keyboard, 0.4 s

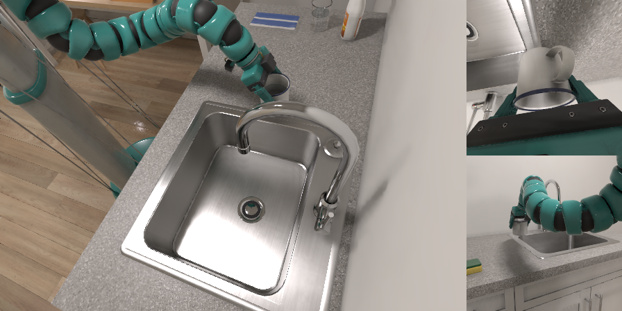R 56 540 534, 55 82 -17, 30 0 95, 86. Camera 813, -11 84 53, 99 13 0

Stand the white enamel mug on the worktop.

> d6 w91 q6 x10
